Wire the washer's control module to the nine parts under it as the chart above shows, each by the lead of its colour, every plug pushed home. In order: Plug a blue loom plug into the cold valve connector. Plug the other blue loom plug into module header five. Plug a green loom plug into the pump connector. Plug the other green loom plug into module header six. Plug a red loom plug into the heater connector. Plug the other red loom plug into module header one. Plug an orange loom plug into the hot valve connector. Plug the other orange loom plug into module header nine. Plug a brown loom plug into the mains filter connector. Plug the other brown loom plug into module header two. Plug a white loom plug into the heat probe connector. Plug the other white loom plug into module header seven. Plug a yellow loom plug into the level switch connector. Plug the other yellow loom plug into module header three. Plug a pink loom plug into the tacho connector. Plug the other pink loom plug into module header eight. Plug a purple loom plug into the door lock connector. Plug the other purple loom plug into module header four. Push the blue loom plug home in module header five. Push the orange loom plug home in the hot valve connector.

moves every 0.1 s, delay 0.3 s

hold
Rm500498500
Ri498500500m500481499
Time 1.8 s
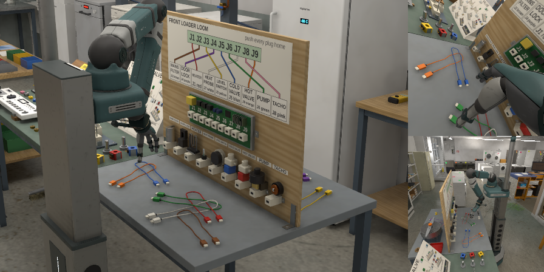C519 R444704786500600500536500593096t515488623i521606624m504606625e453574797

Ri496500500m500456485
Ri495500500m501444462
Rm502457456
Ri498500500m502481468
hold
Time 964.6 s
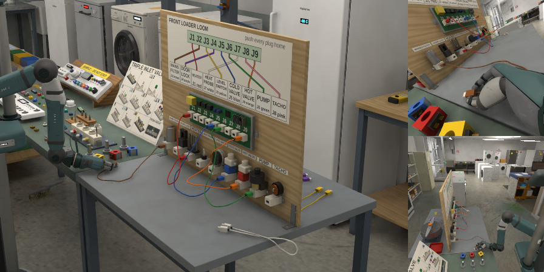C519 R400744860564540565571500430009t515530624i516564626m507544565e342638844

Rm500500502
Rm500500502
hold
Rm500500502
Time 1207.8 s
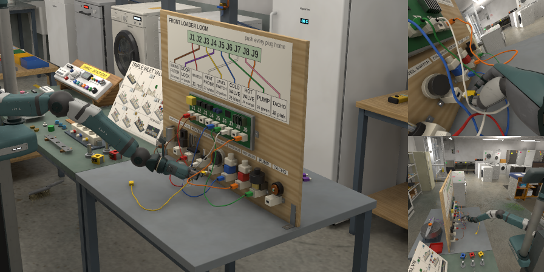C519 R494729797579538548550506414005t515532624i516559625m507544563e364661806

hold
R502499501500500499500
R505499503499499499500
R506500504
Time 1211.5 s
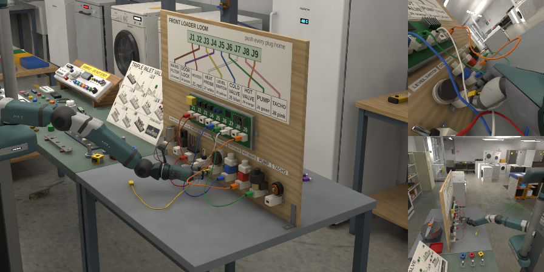C519 R499727801586512550550505414005t513533624i517559625m507545563e365676808

R502500501499500500500t504528489i503473488
Ri504473487
R503500502499500499500
Rt504529488
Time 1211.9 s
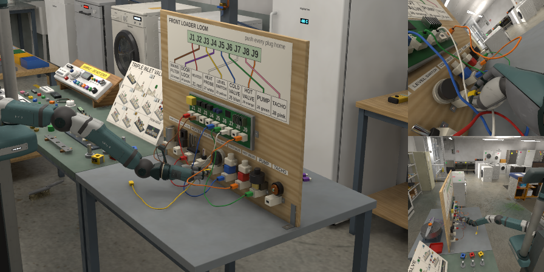C519 R499728801586512550550505414005t514533624i517559625m507545563e365676808

R503501503i505473487
hold
R503501503
hold
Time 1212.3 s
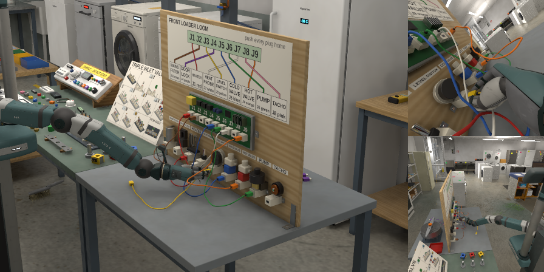C519 R499727801586512550550503414004t513533624i516559625m507545563e365677808

hold
R504501503t506534484i506467482
Rt506536483i507466481
R504501504i507465481
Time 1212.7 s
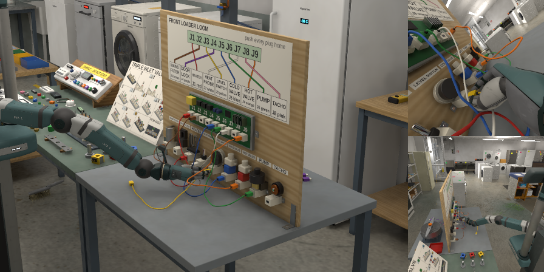C519 R499727801585512550550503414004t513533624i516559625m507545563e365678808

hold
R504501504
R505501504499499500500
hold
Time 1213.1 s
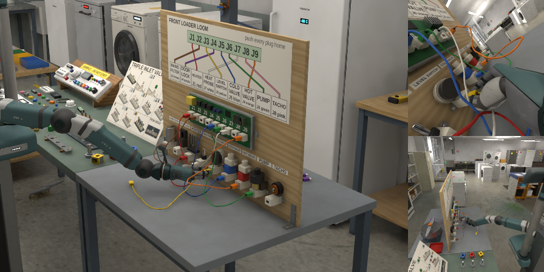C519 R499727801585512551551503414004t513533624i516559625m507545563e365678808

hold
R505502504500500500500t507538481i508463479
Rt507540479i508462477
hold
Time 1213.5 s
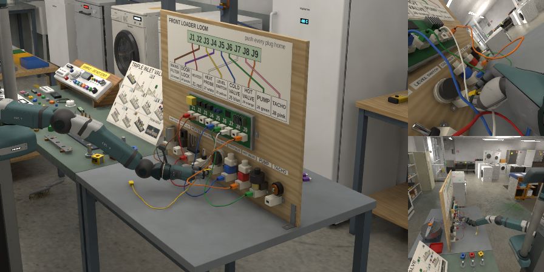C519 R499727801585513551551503414004t513533624i516559625m507545563e365679808

R506502505
hold
hold
R504502503t506538481i507463479
R502502502t505532486i506469484
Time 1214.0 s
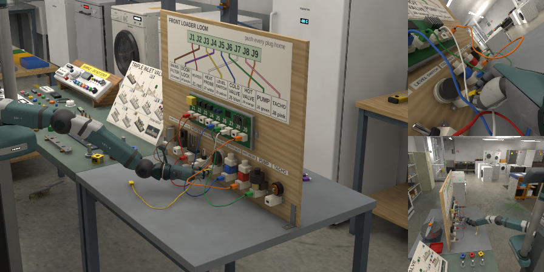C519 R499727801585512551551503414004t513533624i516559625m507545563e365679808

R501502501t505528489i505473488
R500502500t504526490i504474489
R500502500500500500500t503519494i503481493m500500502
Rt502505498i501495497m500499504
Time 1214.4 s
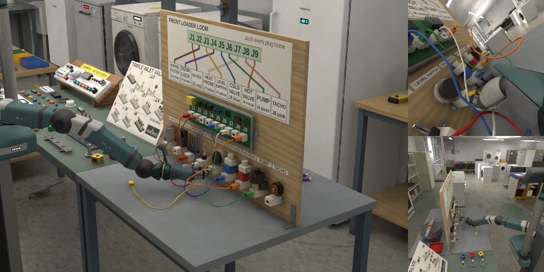C519 R499727801585512551551503414004t513533624i516559625m507545563e365678808

Rt502496500i499505499m499499509
Rt502495500i500506500m499499506
Rt501495500i499506500m499500505
Rm500500505
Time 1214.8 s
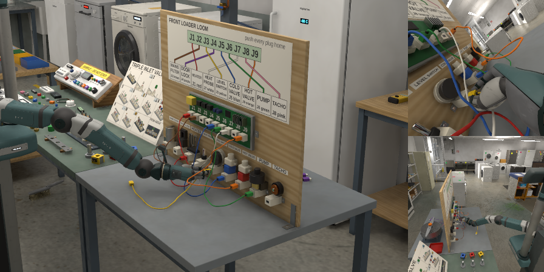C519 R499727801586512550550503414005t514532624i516560625m507545564e365677808

Rt500499500i500501500m500500505
Rm500500506
Rm500500506
hold
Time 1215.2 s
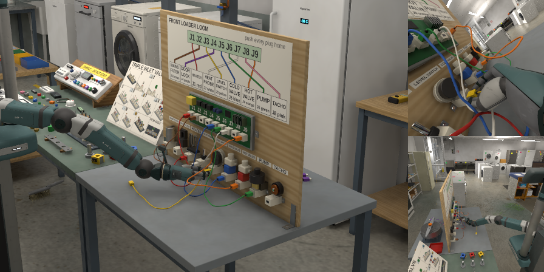C519 R499728801585512550551503414012t515528624i515566625m506544571e365678808

Rm500501503
Rm500501503
R500501500m500501502
R497500498
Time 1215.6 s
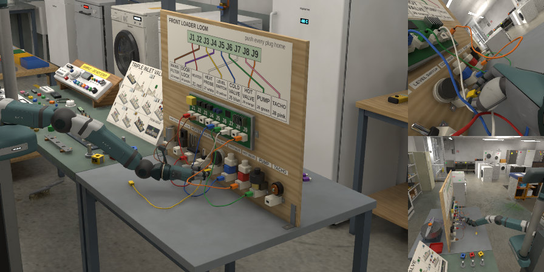C519 R499728801586512550550503414012t515528624i516566625m506543577e365678808

R493499496500501500500m499501501
R490499494m499500500
R488498493500501500500t500496500i500504500
R485498491500501500500m500500498
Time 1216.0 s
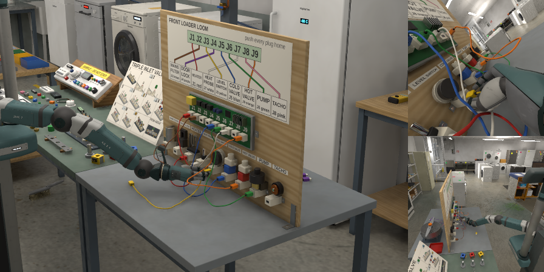C519 R498728800586512550550503413012t515528624i516566625m506543578e365677808

R485498491500502500500m500500498
R491498494m501500498
R497499498m500500498
Rm500500498
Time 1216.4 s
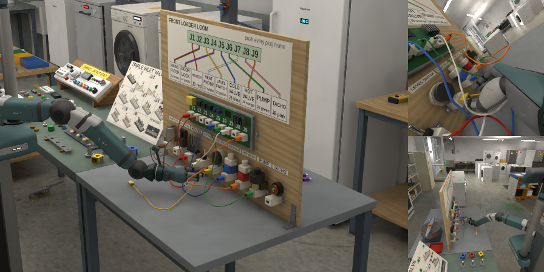C519 R492727796587513548548503412016t515525624i516569625m506543577e365669806

hold
hold
hold
hold
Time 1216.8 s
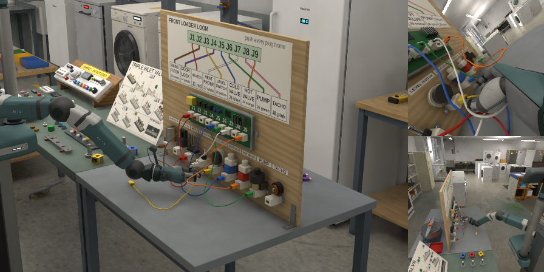C519 R491727795587513548548503412018t515524624i516570625m506543575e364666806

hold
R489499492500501500500
R478498484500503500500
R470497478500504500500
R465497476500504500500
R461497476500504500500
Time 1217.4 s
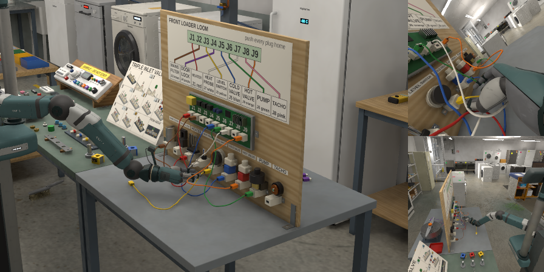C519 R488727793588513547547503412018t515524624i516570625m506543575e364664805

R460496478500504501500
R461489486499503503500
R463480495498502506500
R466472506497500509500
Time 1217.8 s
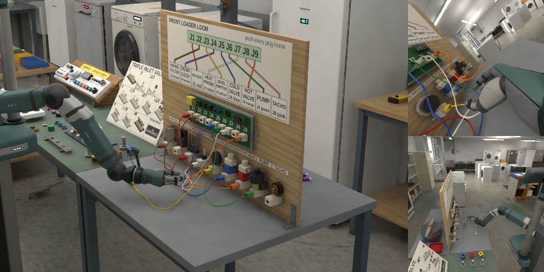C519 R472726783590513541541503409018t515524624i516570625m506543575e361652800

R470467514497498512500
R472465517496497512500
R472464517496496512500
R472464517496496513500
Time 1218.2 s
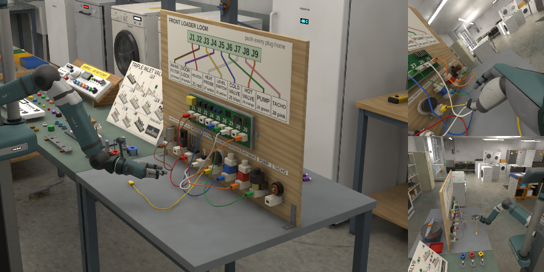C519 R456717782589524539539504408018t515524624i516570625m506543575e354634799

R473464517496496513500
R473465516497496513500
R473466516497495512500
R476470514497496510500
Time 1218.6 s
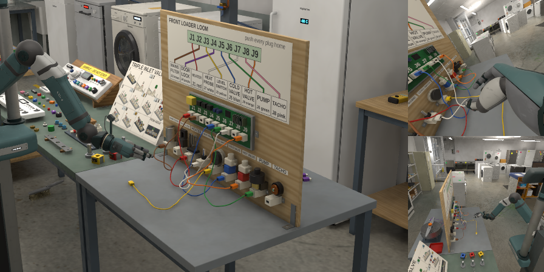C519 R445704788582539541542507409018t515524624i516570625m506543575e340612804

R482476511497496509500
R490487506
hold
hold
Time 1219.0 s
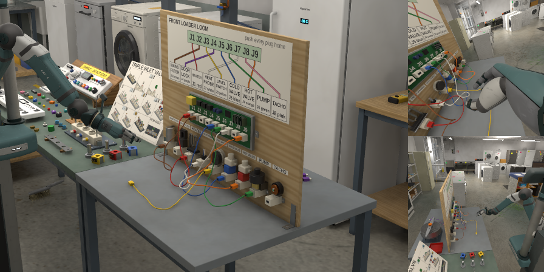C519 R432689795571555544546510412018t515524624i516570625m506543575e322598809

hold
R500499501
hold
hold
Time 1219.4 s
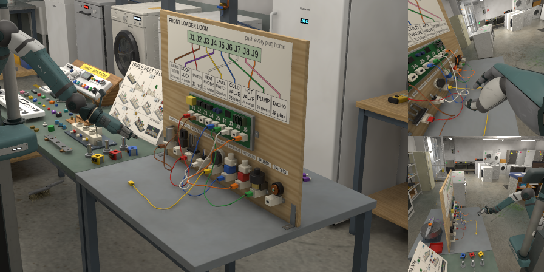C519 R431688796569558544547511412018t515524624i516570625m506543575e317595810

R501499501
hold
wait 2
B502500498
B510500493
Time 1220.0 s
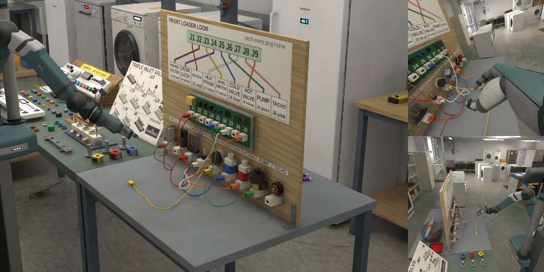C519 R431687796569558544547511413018t515524624i516570625m506543575e317595810

B521500484
B531499475
R501501497 B540499466
B549498461
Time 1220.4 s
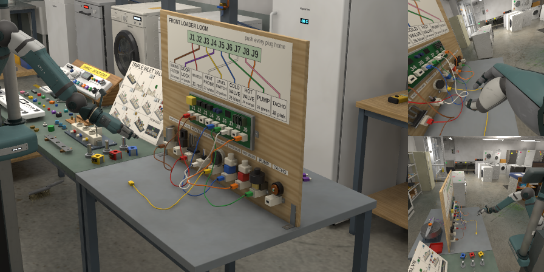C519 R431687794569558544547511412018t515524624i516570625m506543575e318595809

B557498456
R500501498 B561497452
B565497448
B566497448
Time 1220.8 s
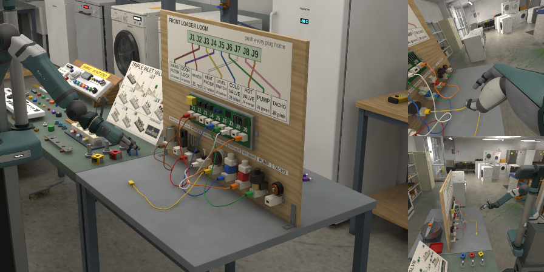C519 R437687759573558535536511407018t515524624i516570625m506543575e325595790

B567497448
R500500499 B565497448
B562497451
B556497456
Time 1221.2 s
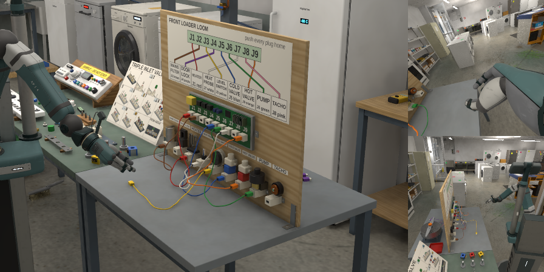C519 R438687716578558525523511403018t515524624i516570625m506543575e332595758

B549498461
B541498469
B532499475
B522499484
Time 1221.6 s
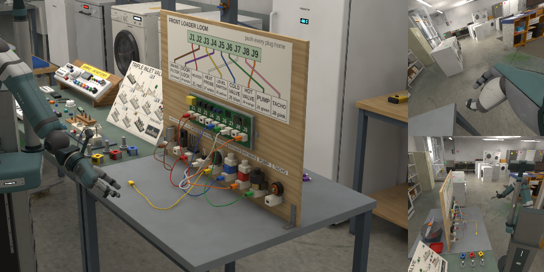C519 R431687663581558512507511401018t515524624i516570625m506543575e334595727

R500499502 B511499492
B505499500
B506500508
B513500517
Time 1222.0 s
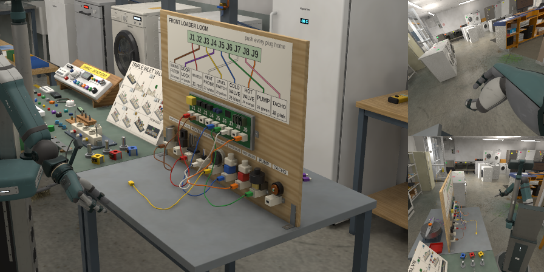C519 R427687643581558507501511401018t515524624i516570625m506543575e333595710

R500501498 B521500526
R501501499 B528500535
B534501545
R501500501 B540502554
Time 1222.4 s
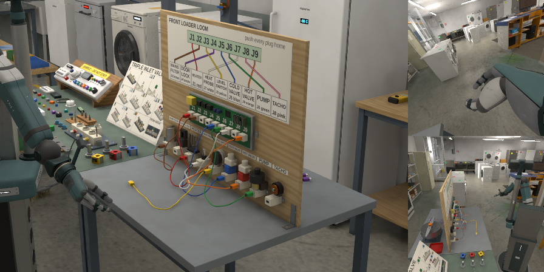C519 R429687643581558508503511401018t515524624i516570625m506543575e334595707

B545502561
B549503565
B554504571
R500500501500500500500 B558504576
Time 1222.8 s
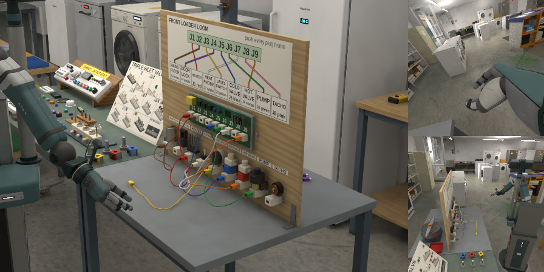C519 R446687646579558520517511402018t515524624i516570625m506543575e341595697

B560505577
B563505581
R501500501 B564505581
B565506582
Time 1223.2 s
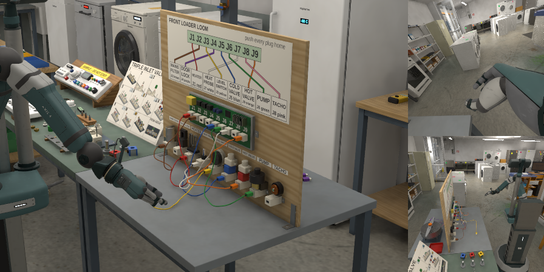C519 R466687654574558534535511407018t515524624i516570625m506543575e355595684

B565506582
B565505580
B563505576
B560505575
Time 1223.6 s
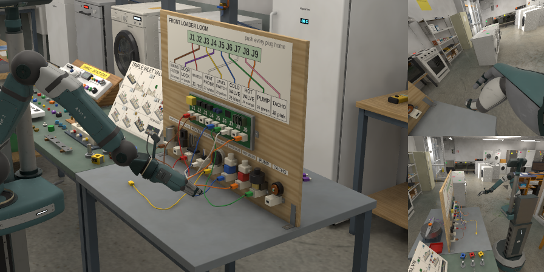C519 R491687670563558552557511418018t515524624i516570625m506543575e376595672

B557505571
B554504566
B550504560
R500500499 B544503554
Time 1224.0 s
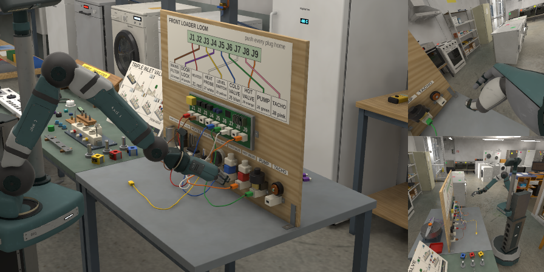C519 R512687694547558567576511437018t515524624i516570625m506543575e398595665

B539503547
B533502540
B527502532
B521502524
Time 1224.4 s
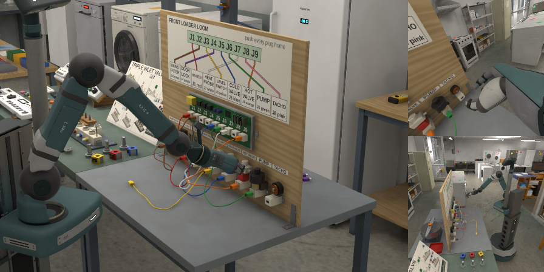C519 R523687712534558574587511451018t515524624i516570625m506543575e417595664

R499499500 B514501516
R500499498 B507501507
hold
hold
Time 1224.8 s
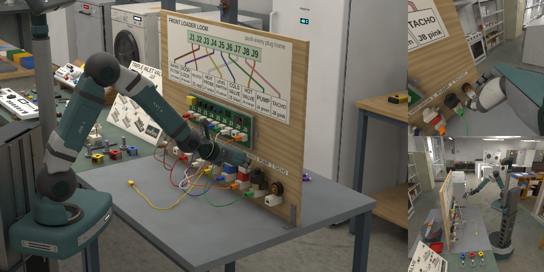C519 R527687722527558577591511459018t515524624i516570625m506543575e428595664

hold
hold
hold
R500500500
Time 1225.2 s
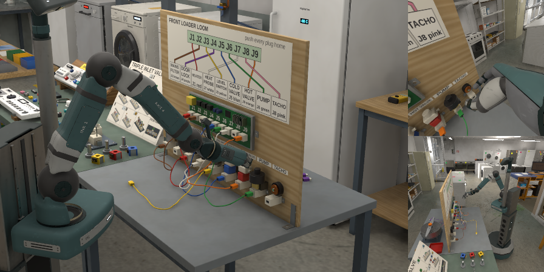C519 R528687722527558577591511460018t515524624i516570625m506543575e429595664

hold
hold
hold
R489499510500497500500 B500500500
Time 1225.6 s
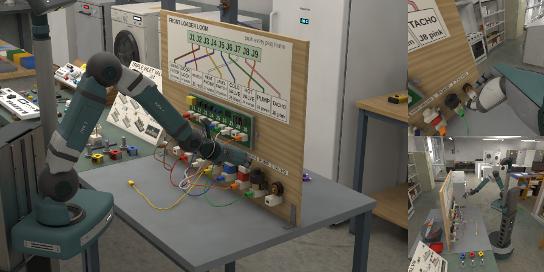C519 R528687723527558577591511460018t515524624i516570625m506543575e429595664

R478499522500494500500
R466499532500491499500
R457499538501489499500
R452498539501488499500
R449498538501488500500
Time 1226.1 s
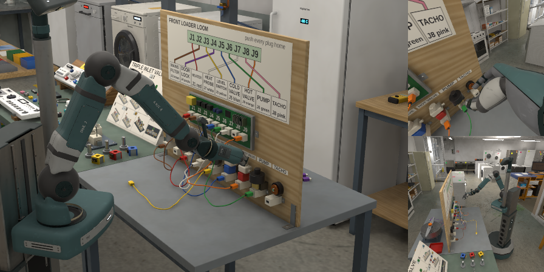C519 R523687728523558578593511464018t515524624i516570625m506543575e427595665

R446499536501488500500
R445500534501488499500
R445503533502487499500
R445507534502487498500
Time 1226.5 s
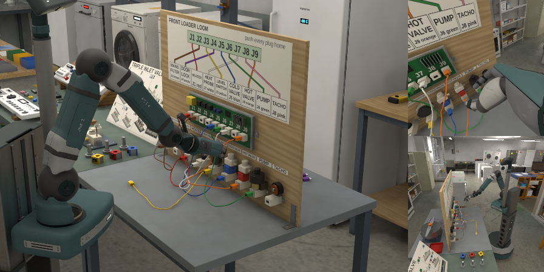C519 R503686744511557581598509480018t515524624i516570625m506543575e421593667

R447513536503487498500
R449519537504487498500
R449523536505487497500
R450525534506488497500
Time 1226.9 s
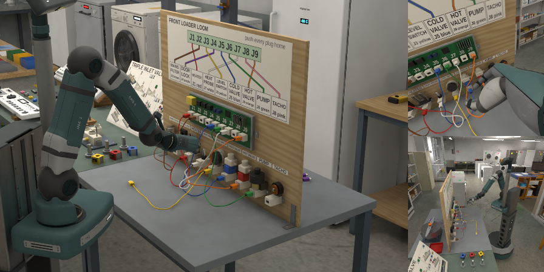C519 R483687756499556583600508496018t515524624i516570625m506543575e415592670

R449526531506488498500
R448529528506488498500
R452536524505489498500
R458544520504491499500
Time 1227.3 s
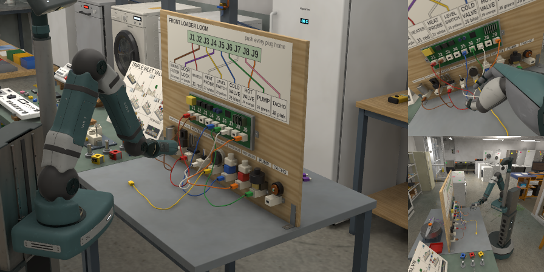C519 R462695771486551585599503515018t515524624i516570625m506543575e416597683

R467551515502493500500
R475555510501495500500
R482547506501496500500
R488535504
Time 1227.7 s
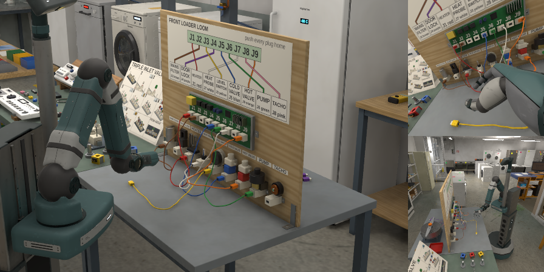C519 R440712784472545585595498532018t515524624i516570625m506543575e417609701

R494519502500499500500
hold
hold
hold
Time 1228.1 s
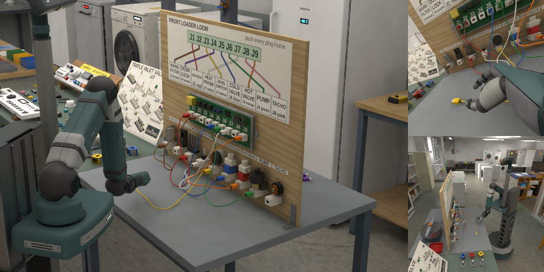C519 R432732787467544584593497538018t515524624i516570625m506543575e418626716

hold
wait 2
R500500499
hold
hold
